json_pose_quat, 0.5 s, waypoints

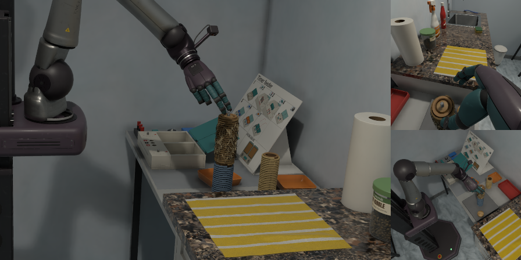R 511 -101 340, 56 -7 -83, -9 -100 2, 78, tips 15 0 124, 23 93 126, 7 93 126, -10 40 66, -22 39 59. Base. Camera -32 -1716 788, 27 92 -30, 96 -26 8
{"arm": {"position": [0.511, -0.101, 0.340], "rotation": [0.024, 0.955, -0.041, 0.292], "gripper": 0.078, "thumb": [0.015, 0.000, 0.124], "index": [0.023, 0.093, 0.126], "middle": [0.007, 0.093, 0.126], "ring": [-0.010, 0.040, 0.066], "little": [-0.022, 0.039, 0.059]}, "base": [0.000, 0.000, 0.000]}

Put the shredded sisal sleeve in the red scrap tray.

{"arm": {"position": [0.517, -0.087, 0.338], "rotation": [0.026, 0.949, -0.075, 0.306], "index": [0.023, 0.094, 0.126], "little": [-0.021, 0.039, 0.059]}}
